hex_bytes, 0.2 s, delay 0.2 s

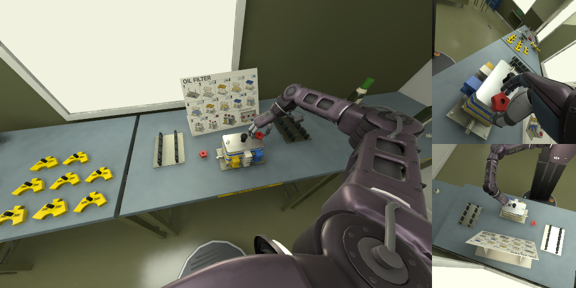R 188 458 433, 0 100 0, -99 0 -17, 49, tips 12 8 105, 20 70 105, 5 70 105, -9 34 55, -18 33 50. Base. Head -20 50. Camera 601, 0 77 64, 100 0 0

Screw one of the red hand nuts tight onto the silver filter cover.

8008008008008008007DB8008138008007DF8008007E1800800800800800800800800800800800800
